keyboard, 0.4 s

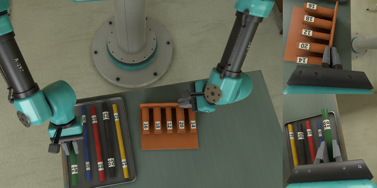R -214 891 130, 9 79 -61, -99 0 -14, 17. L 146 897 279, -63 78 -2, -3 0 100, 5. Camera 953, 0 94 33, 100 0 0

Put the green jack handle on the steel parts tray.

R> f7 x17 L> x5
